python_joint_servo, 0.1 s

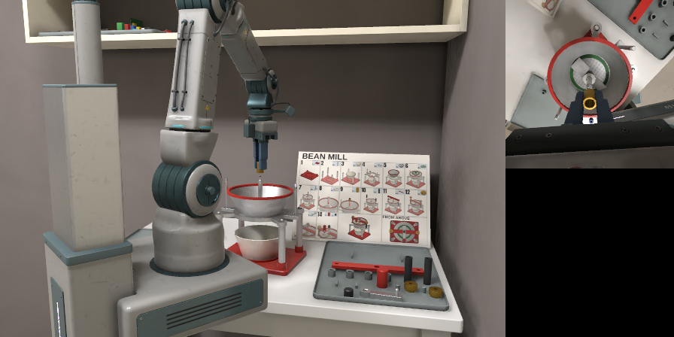R joints -15 5 16 119 -1 56 42, 388 191 275, -1 0 -100, -17 -98 0, 18. Torso joints 488. Base. Camera -401 -861 495, 58 80 -17, 81 -59 0
arm.servo_j([-0.262, 0.088, 0.278, 2.085, -0.025, 0.976, 0.728])
arm.gripper.move(0.018)
torso.move(0.488)
base.move(0.000, 0.000, 0.000)

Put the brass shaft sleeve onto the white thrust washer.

arm.servo_j([-0.262, 0.090, 0.278, 2.087, -0.026, 0.973, 0.729])
arm.gripper.move(0.000)
